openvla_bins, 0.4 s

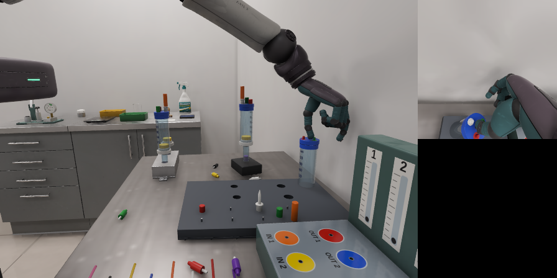R 280 -10 584, 4 97 25, 90 8 -43, 31, tips 15 15 124, 15 78 126, 7 44 74, -10 40 66, -21 39 59. Base. Camera 290, -3 -97 -23

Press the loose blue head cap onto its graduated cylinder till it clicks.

128 133 129 128 128 128 78 129 128 128 128 128 128 128 128 128 128 128 128 128 128 128 128 128 128
